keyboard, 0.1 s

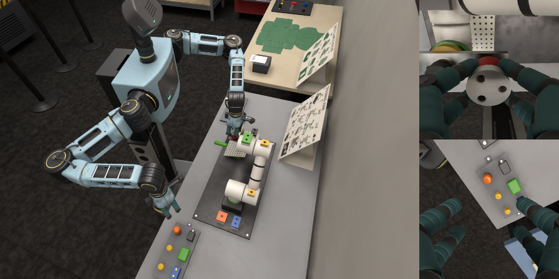R -203 821 325, 0 100 0, 61 0 -79, 58, tips 18 -37 131, 19 37 131, -19 37 131, -19 -37 131. L 70 913 729, 0 100 0, -38 0 -92, 19, tips 19 17 129, 19 -18 130, -19 -20 130, -19 19 130. Base. Camera 1896, -5 80 60, 100 6 0

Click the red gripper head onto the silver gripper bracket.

L> f2 x15
